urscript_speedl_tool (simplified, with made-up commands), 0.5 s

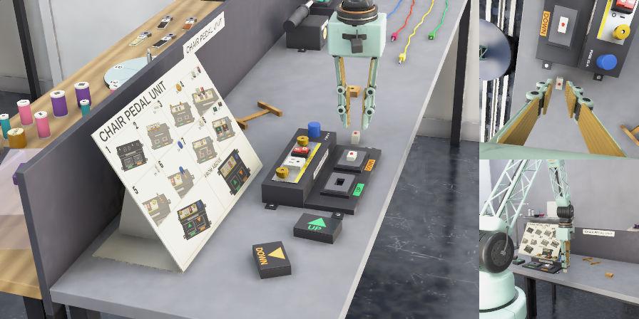R 226 799 1681, 0 100 0, -96 0 27, 30. Camera 864, -3 47 88, 100 6 0

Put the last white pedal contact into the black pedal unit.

speedl(in_tool([0.004, 0.000, 0.047, 0.00, 0.00, 0.00]), a=5)
rq_move(212)
